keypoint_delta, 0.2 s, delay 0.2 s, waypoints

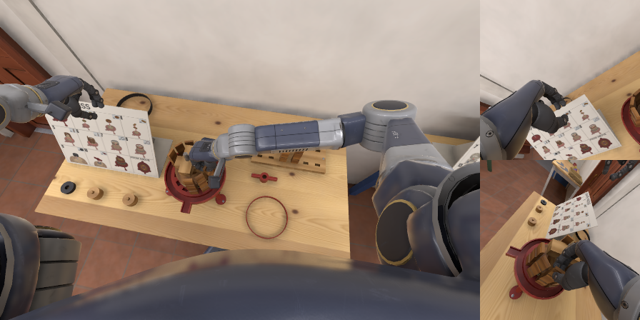R -109 614 258, -2 100 -2, -93 -1 37, 5, tips 15 36 124, 23 56 125, 7 55 125, -10 43 56, -22 42 51. L -377 437 347, 2 98 17, -12 17 -98, 17, tips 15 -31 124, 23 -62 126, 7 -63 125, -10 -40 66, -21 -40 59. Base. Head -5 65. Camera 844, 0 91 42, 100 0 0

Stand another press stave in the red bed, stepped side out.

R500504500496500502505501498t502519492i499490496m499489495r500500500l500500500 L501500500499500495500499504t500500500i500500500m500500500r500500500l500500500 B500500500
